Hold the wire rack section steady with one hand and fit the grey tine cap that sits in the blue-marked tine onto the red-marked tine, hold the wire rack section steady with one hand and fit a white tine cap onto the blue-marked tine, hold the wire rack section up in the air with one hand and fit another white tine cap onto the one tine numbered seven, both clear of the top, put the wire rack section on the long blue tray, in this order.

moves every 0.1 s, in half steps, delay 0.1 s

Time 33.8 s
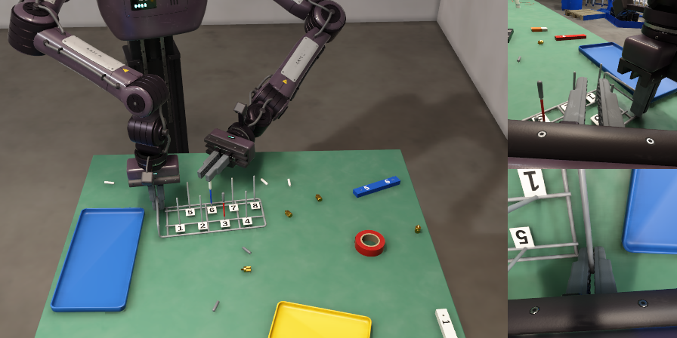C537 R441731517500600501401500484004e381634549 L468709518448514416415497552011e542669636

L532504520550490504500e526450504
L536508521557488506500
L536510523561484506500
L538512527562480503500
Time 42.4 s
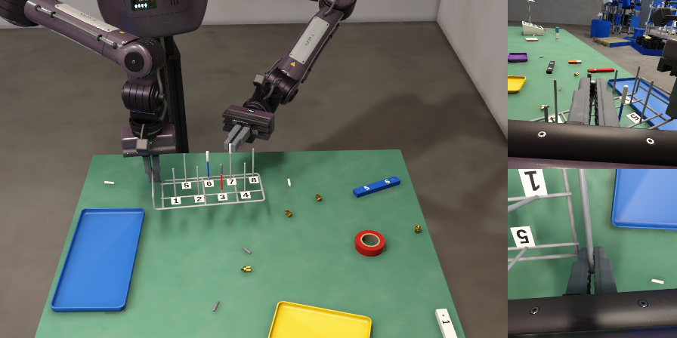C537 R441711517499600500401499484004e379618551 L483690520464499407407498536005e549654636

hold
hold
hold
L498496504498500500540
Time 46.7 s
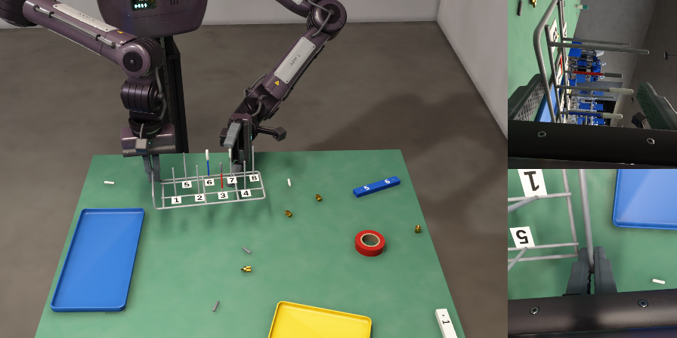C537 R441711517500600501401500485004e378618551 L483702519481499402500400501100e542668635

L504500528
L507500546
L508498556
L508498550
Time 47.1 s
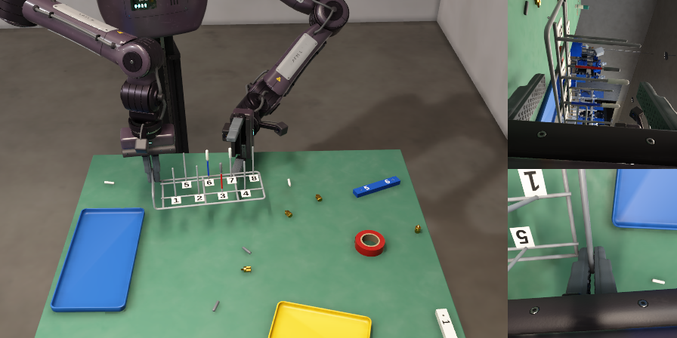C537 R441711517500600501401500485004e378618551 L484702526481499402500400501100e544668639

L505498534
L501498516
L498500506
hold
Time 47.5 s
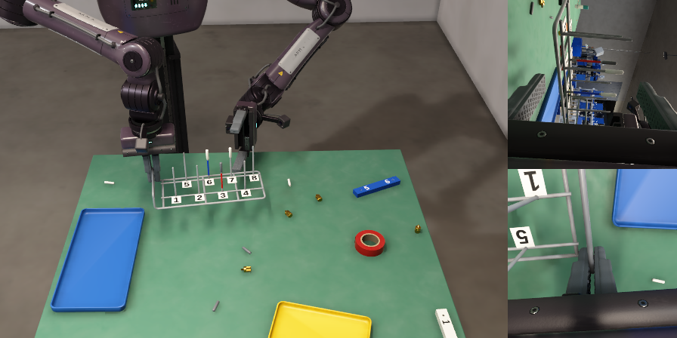C537 R441711517500600501401500485004e378618551 L485702532481499402500400501100e547666645

hold
L499496508502502496460
L501492516501502490460
L502488524503504480460
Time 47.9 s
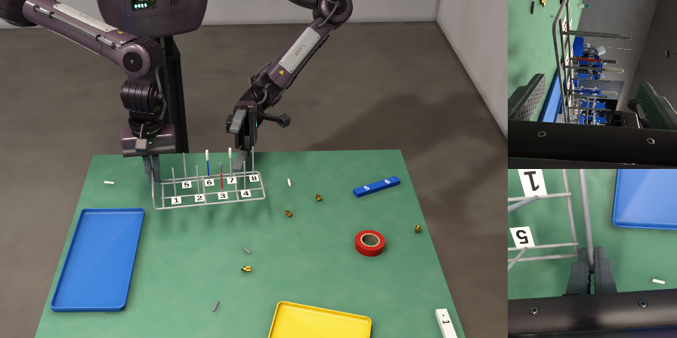C537 R441711517500600501401500485004e378619551 L485702533480500402498400500100e547666645

L502484528506506471500
L502478532507510461500
R498498500500502498500 L503474536507512453460
R496500500500510498500 L502474532507512455460
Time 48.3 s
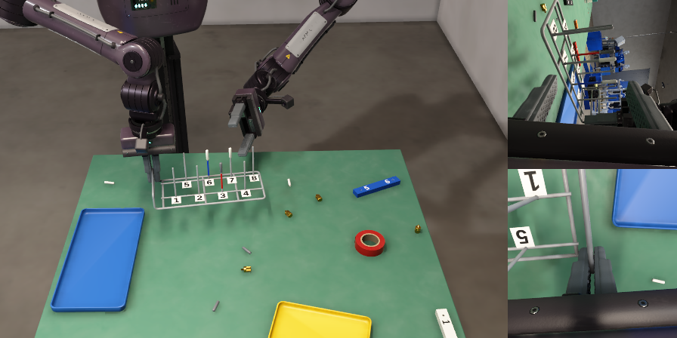C537 R441711517500600501401500485004e378618551 L487698539476510403473404497067e551658651

R492500499500518500500 L500478526507512463460
R490500495500528500500e506494502 L499484518504510474500
R489502493500536498500e504492502 L499490512503506482500
R487502493500542498500e496506498 L499494508e502488500
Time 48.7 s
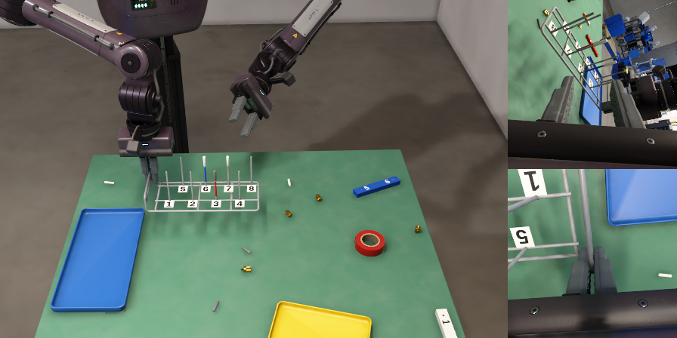C537 R440711516500600501400500502004e378618551 L487694544473520406449414496032e555649659

R485502493500544498500 L498498504500502498500
R483502491500546498500 L498498500
R483502491498546500500
R485502491498546500500e502500500
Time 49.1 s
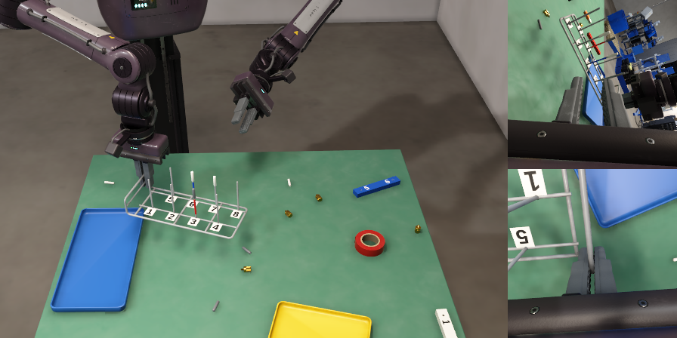C537 R437712514501600501407501536004e376620550 L487694544472521406448415497020e555647660

R487504493500544498500e504498500
R487502493500544498500e498502500
R485502493500546498500e496510498
R483502491500546500500
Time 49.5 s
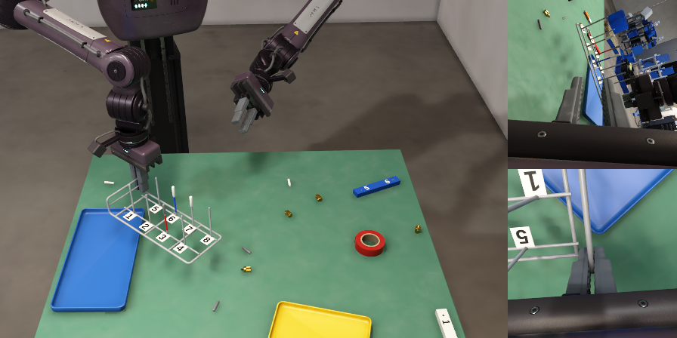C537 R434713512501600500425500566004e374620550 L487694545472521406448415497020e555648660

R483502491498546500500
R485504493498546498500e498500500
R485502493500544498500e502498500
R487500491500544500500e502504500
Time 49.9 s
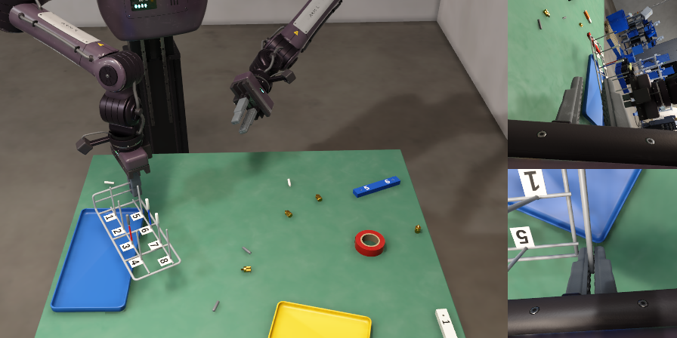C537 R431714510501600500453501588004e372621550 L487694544472521406448415497020e555648660

R485504493500546500500
R487508493498542498500
R487512493498536498500
R490516495500528500500
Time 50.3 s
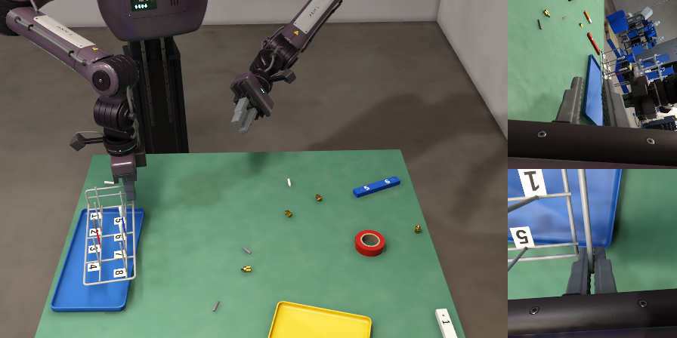C537 R429716508502600499485501599004e371623550 L487694544472521406448415497020e555648660

R492520499500520500500
R496518500498510500500
R498514502498504500500
hold
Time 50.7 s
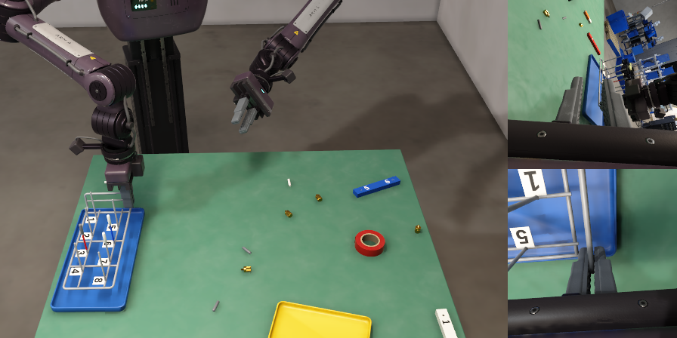C537 R428720507501600500498500600004e370627550 L487694544472521406448415497020e555648660

R498500502
hold
hold
R498508500
R498518500
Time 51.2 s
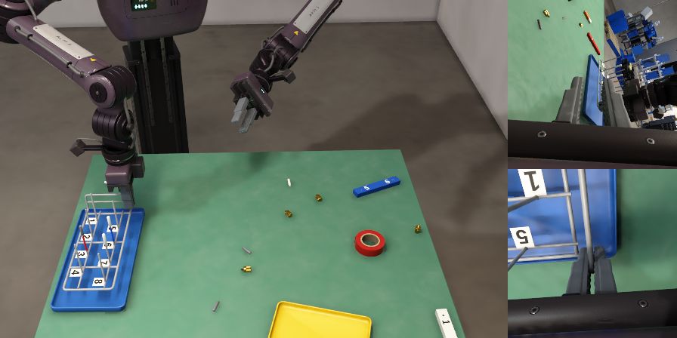C537 R428721507502600500498501600004e370627549 L487694544472521406448415497020e555648660

R496528502
R496532502
R498528500
R498520502
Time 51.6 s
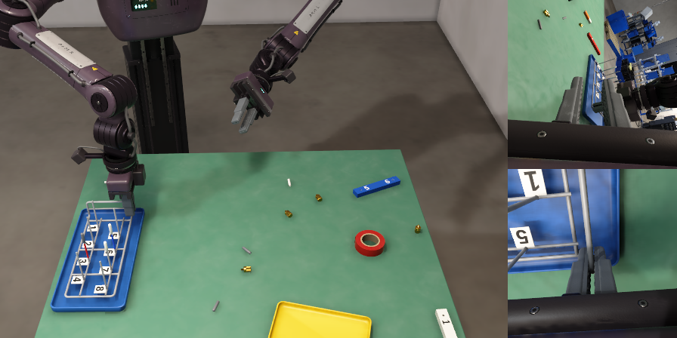C537 R428727507502600500498500600004e371630549 L487694544472521406448415497020e555648660

R498512502
R498506502
R496504502498500500500
hold
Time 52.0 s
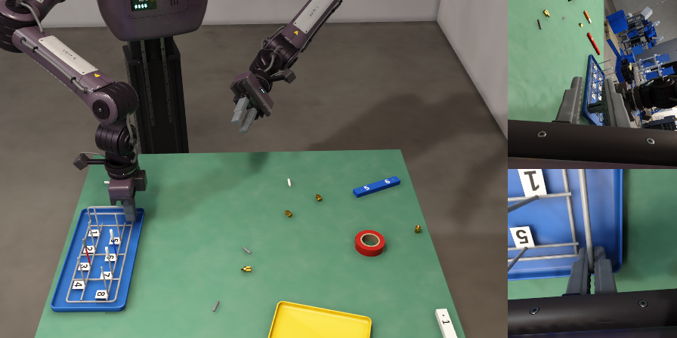C537 R428730507501600499498501600004e372632549 L487693545472521406448415497020e555648660

hold
R498504502500500500511
hold
hold
hold
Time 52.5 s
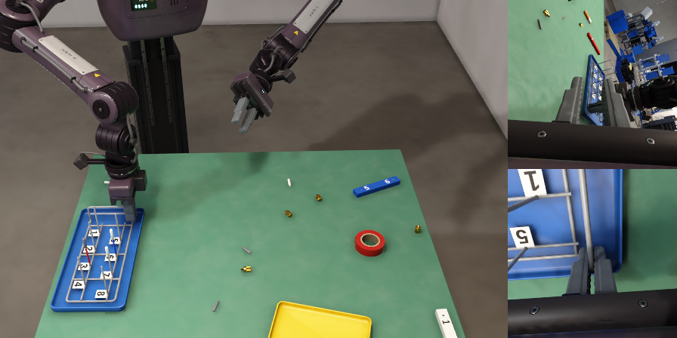C537 R428730507501600499498501600004e372632549 L487694545472521406448415497020e555648660

hold
R496498502
R496492502
R498484502
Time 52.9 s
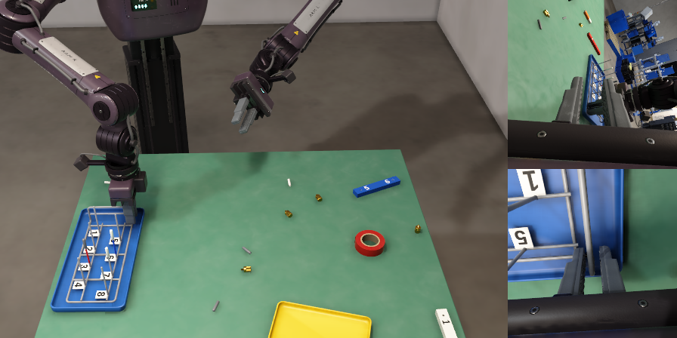C537 R428731507501600499498501600015e372633549 L487694544472521406448415497020e555648660

R498472502
R498456502
R498442502
R498432502e498462502
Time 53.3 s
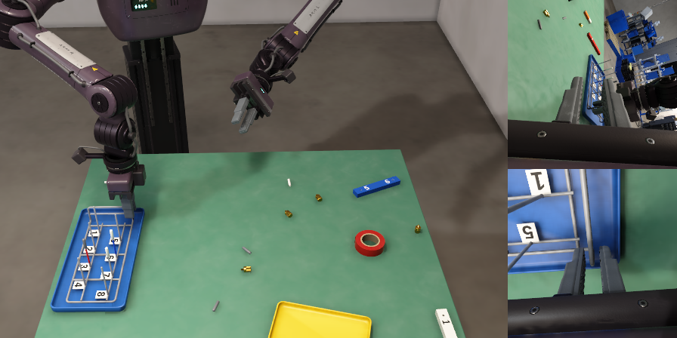C537 R428725507501600499498501600015e371630549 L487694544472521406448415497020e555648660

R498426504500500500525e502444506
R498424502e509442507
R498436502e509452509
R498452502e509458509
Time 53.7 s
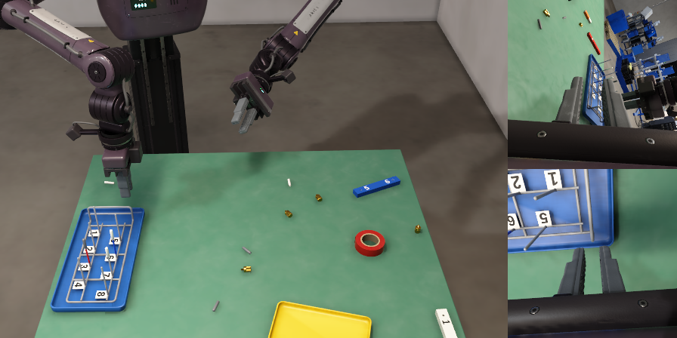C537 R428709507501600498498502600015e369619551 L487694545472521406448415497020e555647659

R496472504e510476505
R498488502e508492501
hold
hold
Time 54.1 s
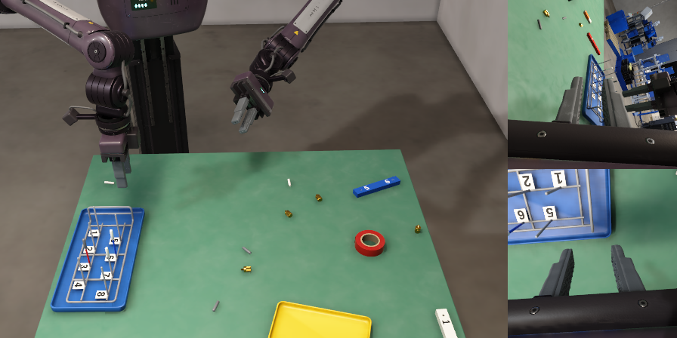C537 R428702507501600499498501600040e370612552 L487693545472521406448415497020e555647660

hold
hold
hold
hold
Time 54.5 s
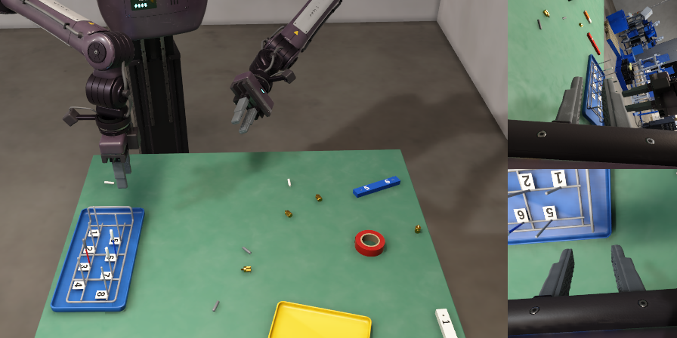C537 R428702507501600499498501600040e370612552 L487694544472521406448415497020e555647660

hold
hold
hold
hold
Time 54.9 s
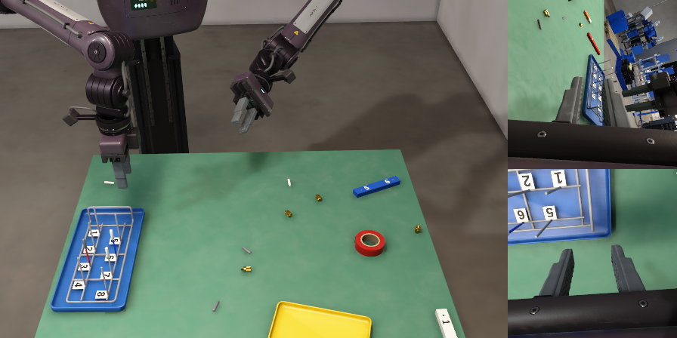C537 R428702507501600499498501600040e370612552 L487694544472521406448415497020e555647660

done
